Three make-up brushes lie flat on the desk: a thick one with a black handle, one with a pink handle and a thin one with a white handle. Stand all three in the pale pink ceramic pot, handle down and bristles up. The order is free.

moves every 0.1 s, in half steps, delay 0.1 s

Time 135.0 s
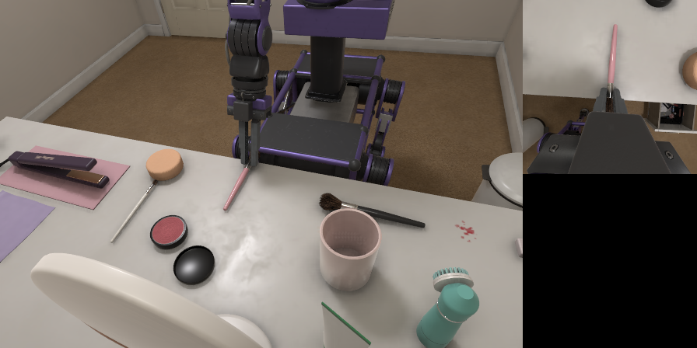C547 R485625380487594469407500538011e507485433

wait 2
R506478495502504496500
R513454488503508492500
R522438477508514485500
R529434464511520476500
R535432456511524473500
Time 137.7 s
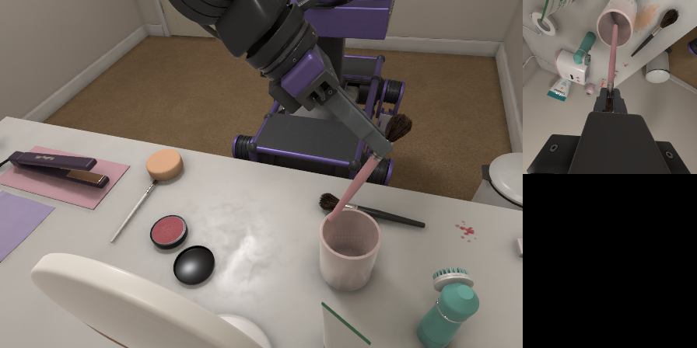C547 R533567323567572483506518598011e512503417

R503502497500504497500
hold
R500500500500500500500
hold
R500500500
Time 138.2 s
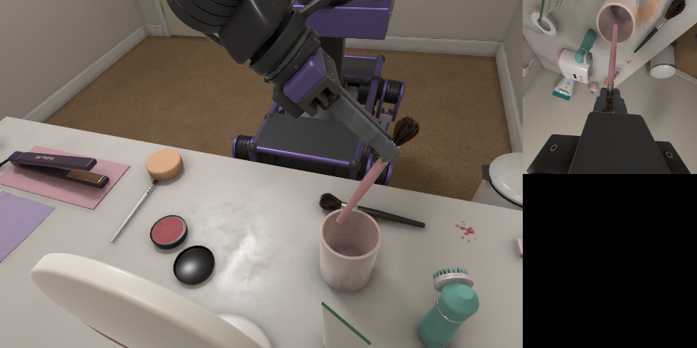C547 R534567322568571482508518598011e512503417

R500502500
R497520500
R497542500
R496558498
R494564497
R493570498
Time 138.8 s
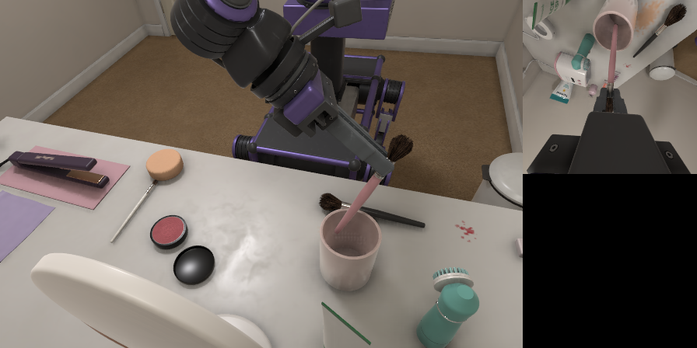C547 R533577322568571482508517598011e510508415

R493570498
R496564498
R496554498
R497540500
R497528500500500500515
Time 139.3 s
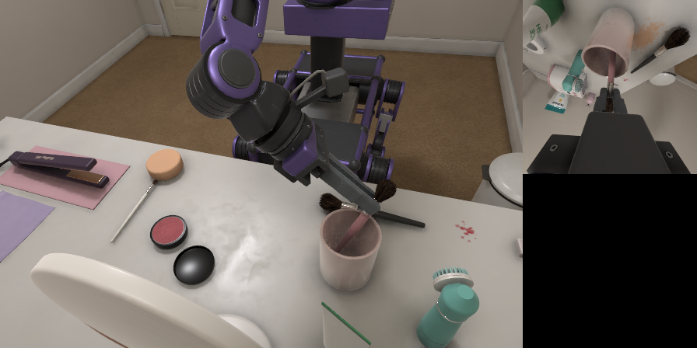C547 R532594322568571482508518598011e508517412

R497516500
hold
R500500500
hold
hold
R491476514504504504500
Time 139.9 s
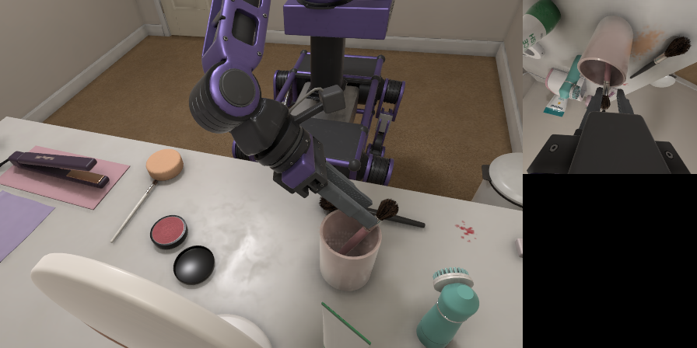C547 R531597322568571482508518598026e508518412

R486458529507508510500
R498474548509514516500
R515510563516518520514
R516534567519520523500
R508548561518520525500
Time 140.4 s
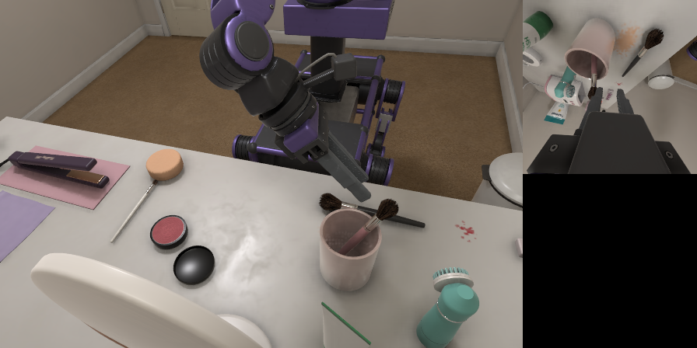C547 R532594333556581482518510598034e515497420

R495558554518522525500
R489560546518520525500
R485556533515518522500
R487544521512514516500
R491526511507508510500
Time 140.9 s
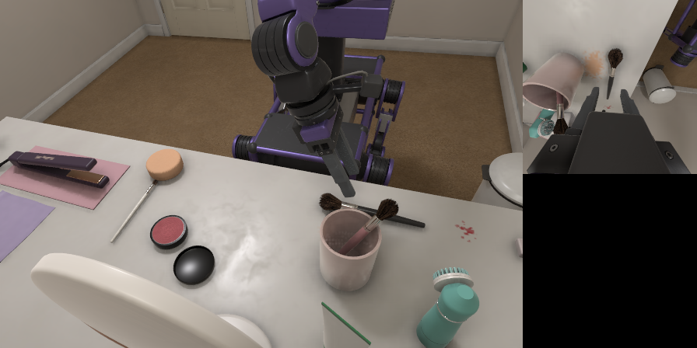C547 R530609346534593486535501594040e524494420

hold
R500500500500500500500
hold
R501504499
R503522497
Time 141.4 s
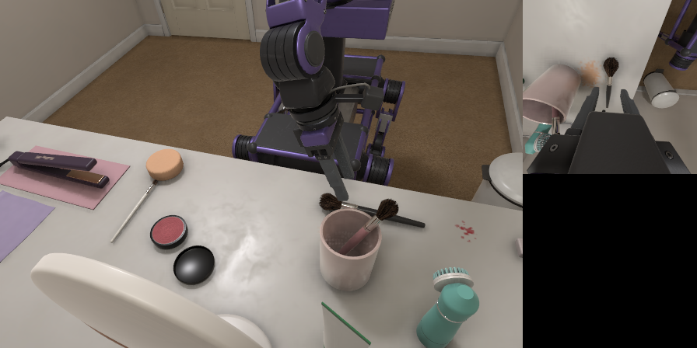C547 R529611346532594487537500593040e525494419

R504542496
R507552496
R509550497500498500500
R506540497
R504528499
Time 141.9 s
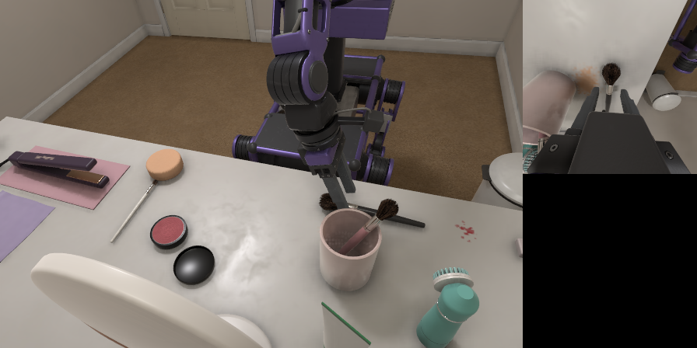C547 R531622345532594488536500593040e524502414

R503516500
hold
hold
R500500500500500500460
hold
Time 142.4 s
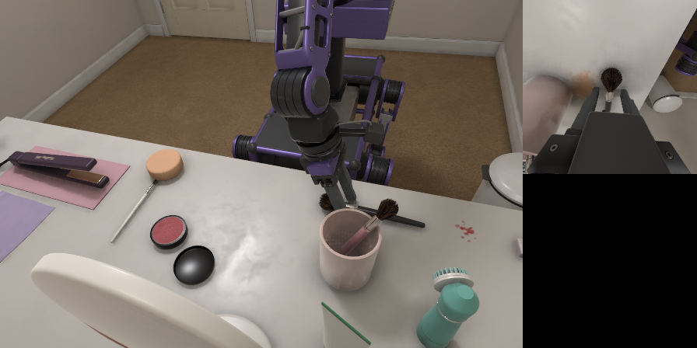C547 R531625345532594488536500593040e524503414

hold
hold
hold
hold
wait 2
R496478498501498504500
